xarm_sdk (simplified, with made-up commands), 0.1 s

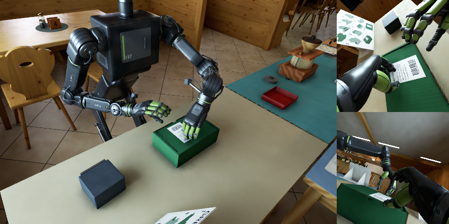R 386 -53 911, 77 51 -38, 41 5 91, 76, tips 15 2 125, 21 93 126, 4 93 126, -13 92 123, -29 94 107. L 503 -2 884, -6 12 -99, -21 97 13, 36, tips 15 -23 124, 21 -70 126, 4 -79 129, -13 -71 122, -28 -73 109. Base. Camera 951 -542 1517, -58 53 -62, 64 77 6
right.set_servo_cartesian([386.3, -53.5, 910.8, 112.5, -9.7, 119.5])
right.set_gripper_position(671)
right.move_thumb(15.1, 2.3, 124.9)
right.move_index(21.3, 93.3, 125.8)
right.move_middle(3.9, 92.9, 126.0)
right.move_ring(-12.6, 92.4, 122.9)
right.move_little(-28.9, 93.9, 107.2)
left.set_servo_cartesian([503.5, -2.3, 884.3, 172.7, -2.1, -167.4])
left.set_gripper_position(316)
left.move_thumb(15.2, -23.4, 124.2)
left.move_index(20.6, -69.5, 126.1)
left.move_middle(3.5, -78.7, 128.6)
left.move_ring(-12.6, -70.9, 121.8)
left.move_little(-27.6, -72.9, 109.4)
base.move(0.0, 0.0, 0.0)

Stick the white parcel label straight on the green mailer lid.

right.set_servo_cartesian([389.2, -78.8, 912.8, 118.9, -6.7, 121.1])
right.set_gripper_position(850)
right.move_thumb(15.1, -12.7, 122.9)
right.move_index(21.3, 105.4, 124.7)
right.move_middle(4.2, 106.7, 125.2)
right.move_ring(-12.6, 106.4, 121.8)
right.move_little(-27.5, 103.6, 102.2)
left.set_servo_cartesian([484.6, -4.3, 895.0, 172.6, -2.3, -167.5])
left.set_gripper_position(310)
left.move_thumb(15.4, -23.4, 125.0)
left.move_index(20.6, -69.9, 125.1)
left.move_middle(4.5, -74.7, 126.6)
left.move_little(-27.5, -72.7, 109.4)
base.move(0.1, 0.0, 0.0)
